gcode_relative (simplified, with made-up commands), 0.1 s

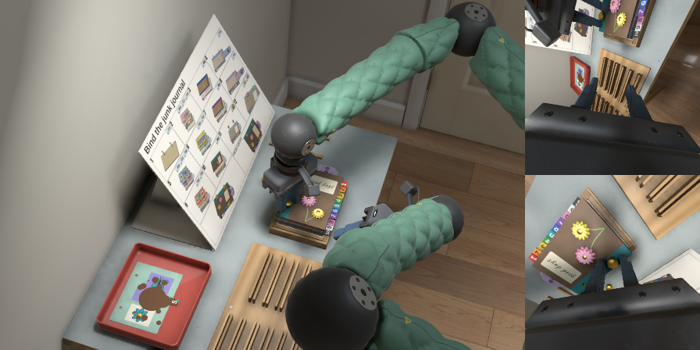R 724 -57 58, 0 1 -100, 35 94 0, 26. L 550 25 132, 70 12 -71, -70 -12 -71, 50. Base. Camera 276 971 1524, 28 -56 -78, -88 -48 3

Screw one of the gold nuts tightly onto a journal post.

T1 G91 G1 X0.3 Y0.3 Z-0.2 A0.1 B0.1 C11.7 S26.4
